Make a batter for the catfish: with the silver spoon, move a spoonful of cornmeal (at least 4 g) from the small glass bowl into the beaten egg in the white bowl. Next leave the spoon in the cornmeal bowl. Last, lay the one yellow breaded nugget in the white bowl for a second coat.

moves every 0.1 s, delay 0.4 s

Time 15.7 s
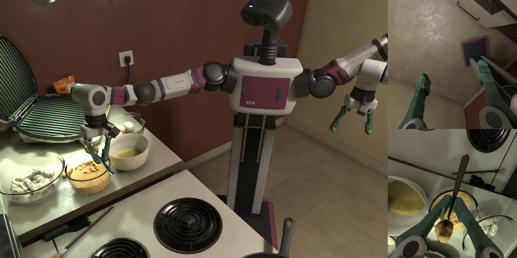C533 R425650433499598482425488435006e453617491 L635636458500600500401500514100e677567498

R513499519501504498500
R516499522501504498500
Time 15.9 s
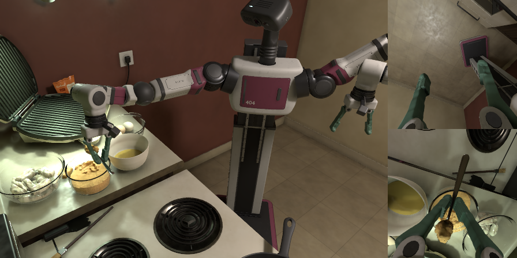C533 R425650433499598482425488435006e453617491 L635636458500600500401500514100e677567498

R518499524502505497500
R519499523503505495500
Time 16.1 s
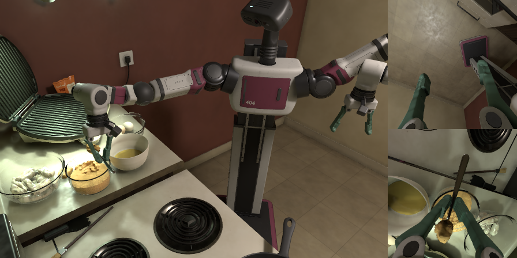C533 R426650434499598482424487436006e452618494 L635636458500600501401500514100e677567498

R520499521503505494500
R519499518502505492500
